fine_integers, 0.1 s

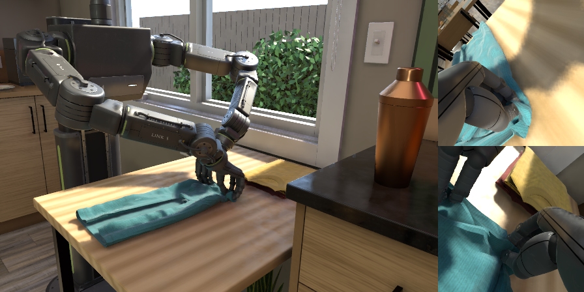R 525 89 15, 0 0 -100, 14 99 0, 0, tips 16 40 101, 18 51 106, 3 47 105, -10 44 102, -23 44 92. L 402 119 16, -2 -6 -100, 14 99 -6, 0, tips 14 -42 100, 18 -49 106, 3 -45 104, -11 -43 103, -24 -43 92. Base. Camera 1117 -579 421, -66 70 -28, 72 69 2
52474,8865,1481,2233,31317,75,0,1552,4007,10059,1845,5100,10609,312,4748,10499,-1049,4385,10247,-2298,4368,9183,40233,11875,1551,-2206,-31210,892,0,1416,-4161,10032,1763,-4911,10560,341,-4541,10415,-1106,-4250,10263,-2369,-4315,9162,0,0,0

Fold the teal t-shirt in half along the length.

52550,8597,2568,2242,31320,10,0,1769,6451,8510,1588,2724,9461,400,3694,9977,-1031,4174,10170,-2287,4332,9180,40225,11697,2657,-2074,-31218,729,0,1765,-6523,8499,1630,-2611,9453,353,-3700,9983,-1086,-4221,10221,-2358,-4279,9159,-8,-10,0
